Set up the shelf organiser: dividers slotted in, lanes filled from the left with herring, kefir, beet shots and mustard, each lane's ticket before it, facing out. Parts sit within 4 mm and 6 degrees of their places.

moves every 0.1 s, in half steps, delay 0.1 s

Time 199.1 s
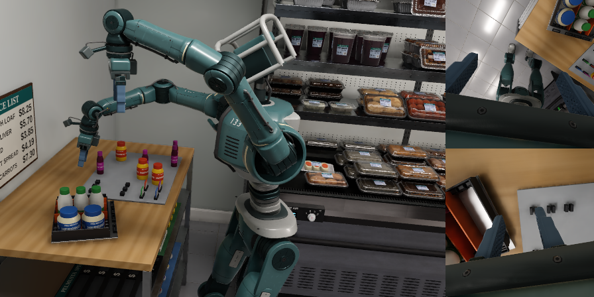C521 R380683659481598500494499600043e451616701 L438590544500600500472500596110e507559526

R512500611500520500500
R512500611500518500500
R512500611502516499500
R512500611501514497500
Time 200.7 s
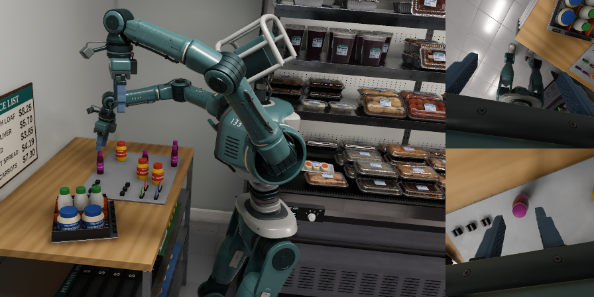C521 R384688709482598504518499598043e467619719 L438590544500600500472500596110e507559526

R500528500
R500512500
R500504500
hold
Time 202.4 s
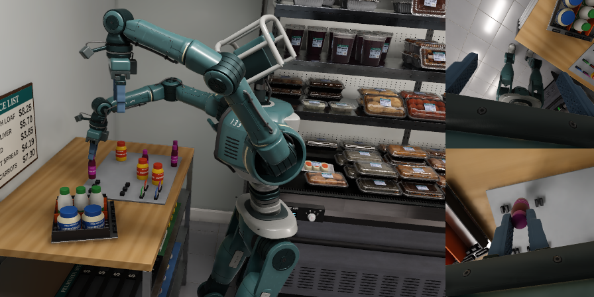C521 R384683670481598502501498600020e458616710 L438590544500600500472500596110e507559526

R502486386499478498500
R501484384498478501500
R503484383498478501500
R503486383500480500500e465490430
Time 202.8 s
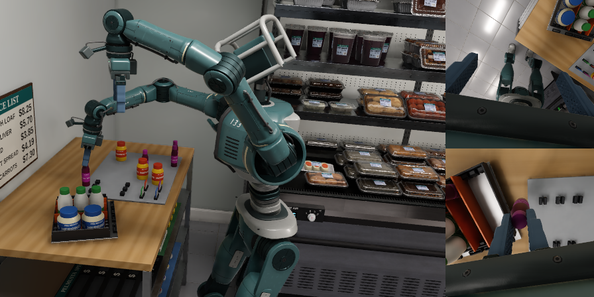C521 R384680646481598498485499599020e450614699 L438590544500600500472500596110e507559526

R502488386500484500500e467488425
R503492390500488500500e470492421
R503496405500492500500e478500431
R502498425e484500442
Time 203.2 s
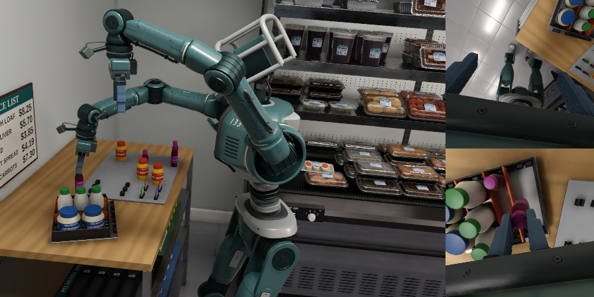C521 R385678621482598497474498596020e442613680 L438590544500600500472500596110e507559526

R501498457498498501500
hold
R500500500
hold
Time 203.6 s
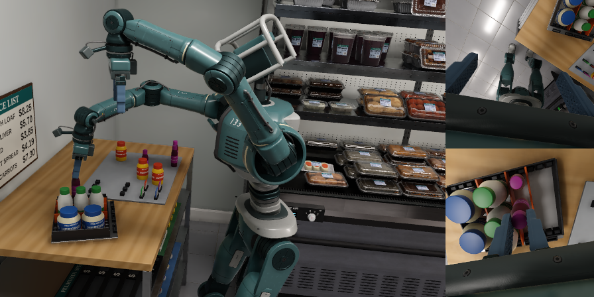C521 R385678615482598496473499596020e441613676 L438590544500600500472500596110e507559526

R498504501
R489520498
R482540496502500499500
R482556496
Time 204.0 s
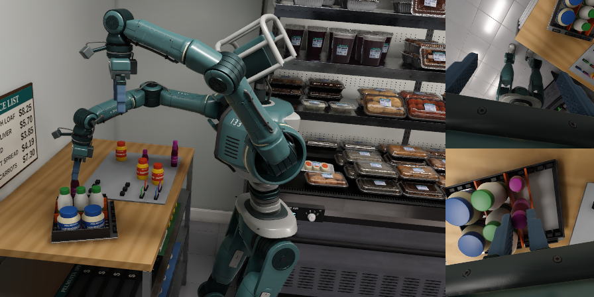C521 R384681615482598496473499596020e441614675 L438590544500600500472500596110e507559526

R489560498
R494552500
R498538501
R500522500
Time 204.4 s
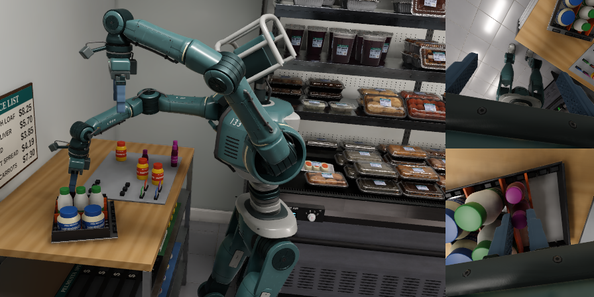C521 R381693615482598497473498596020e440621671 L438590544500600500472500596110e507559526

R500510500500500500510
R500504500500500500508
hold
hold
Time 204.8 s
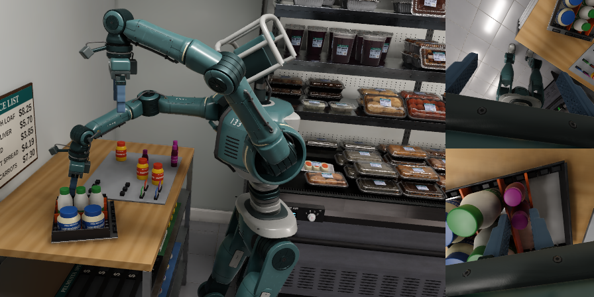C521 R381694615482598497473498596028e440621671 L438590544500600500472500596110e507559526

hold
hold
R501470504
R506446511500500500515
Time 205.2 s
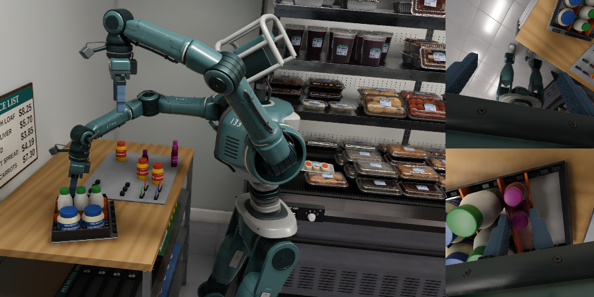C521 R382694615482598497473498596028e440621671 L438590544500600500472500596110e507559526

R516442530
R526460552500502500500
R533480577500506500500
R542494593500508500500
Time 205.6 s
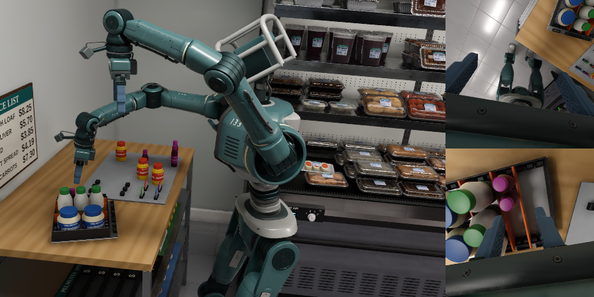C521 R385684622482598497474498597043e442616679 L438590544500600500472500596110e507559526

R545500603500510500500
R546500600500512500500e547494591
R547500602499514498500e555494588
R546500600499514498500e559498583
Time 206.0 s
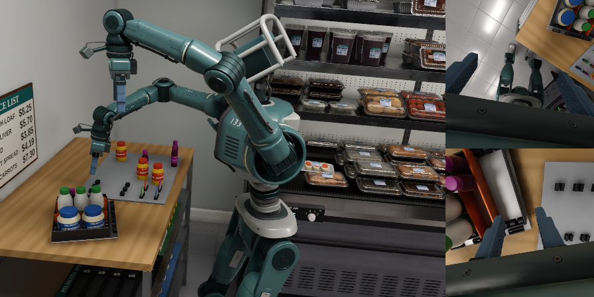C521 R396683646481598498483499599043e453614704 L438590544500600500472500596110e507559526

R547500602500516500500
R547502602502516499500
R547500602502516499500
R546500600502516499500
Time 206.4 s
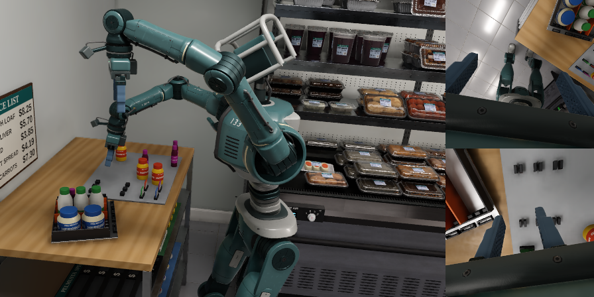C521 R405683664481598500493499600043e464615716 L438590544500600500472500596110e507559526

R546502600500518500500
R544500601500518500500
R547500602499516498500
R547500602500514500500
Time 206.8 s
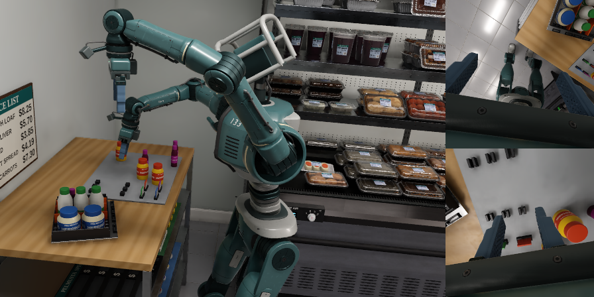C521 R414683685481598502505499600043e481618729 L438590544500600500472500596110e507559526

R547502602502514499500
R546500600502514499500
R546500598500510500500e583522516
R545500596500508500500e579526511
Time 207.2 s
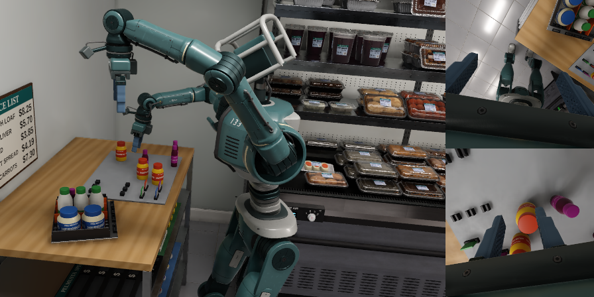C521 R426683708482598504515499599043e504623736 L438590544500600500472500596110e507559526

R538502584500506500500e562522505
R529500566
R516500537
hold
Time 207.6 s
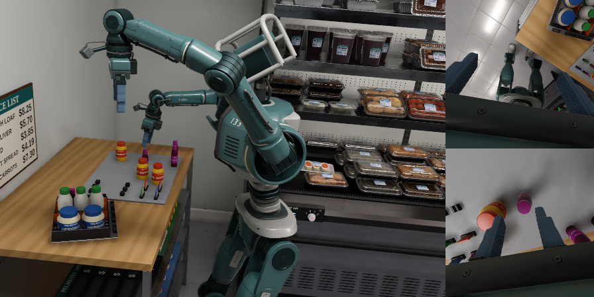C521 R432683722482598504518499598043e514627737 L438590544500600500472500596110e507559526

R500500500
hold
R498504501
R492522501
R488542502
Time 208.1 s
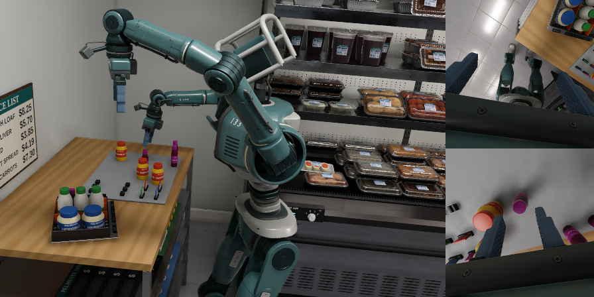C521 R432684722482598504518499598043e514626737 L438590544500600500472500596110e507559526

R490550502
R496544500500500500474
R500528500
R500512500
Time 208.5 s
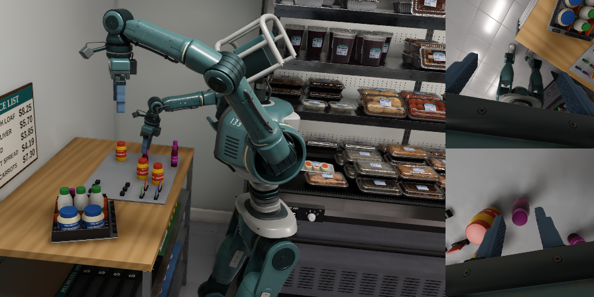C521 R430692723482598504518499598038e512625737 L438590544500600500472500596110e507559526

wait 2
R500500500
hold
R499498498
R490482491
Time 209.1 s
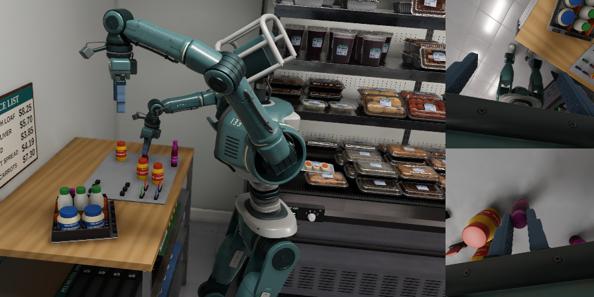C521 R430694723482598504518499598020e512625737 L438590544500600500472500596110e507559526

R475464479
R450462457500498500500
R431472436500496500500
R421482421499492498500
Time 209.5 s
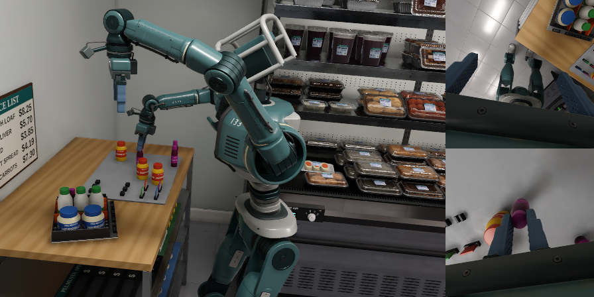C521 R423688717482598504517499599020e506624736 L438590544500600500472500596110e507559526

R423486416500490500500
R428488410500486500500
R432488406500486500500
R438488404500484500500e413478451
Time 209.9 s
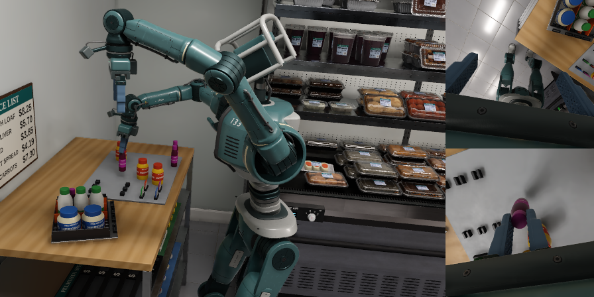C521 R407685699482598503509499600020e486620731 L438590544500600500472500596110e507559526

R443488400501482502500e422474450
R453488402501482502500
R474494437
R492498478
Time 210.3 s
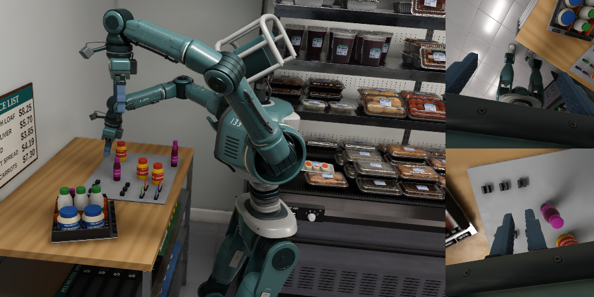C521 R396683679482598501497498600017e469615721 L438590544500600500472500596110e507559526

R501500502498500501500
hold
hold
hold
